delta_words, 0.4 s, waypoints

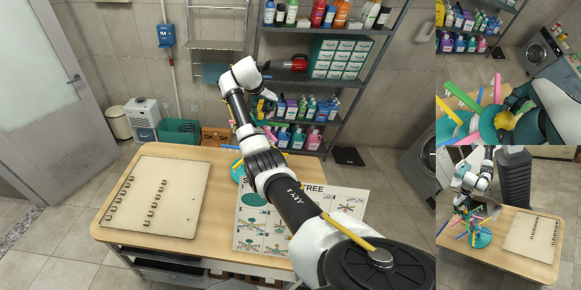R 169 423 654, -1 100 0, 86 1 52, 24, tips 14 26 124, 24 64 126, 6 65 125, -10 43 56, -22 42 51. Base. Head -30 42. Camera 790, 0 67 74, 100 0 0

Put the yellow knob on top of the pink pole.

R left 1 cw 21 tipright 1 close 14t504517495i499493498m500492497r500500500l501499501 B500500500
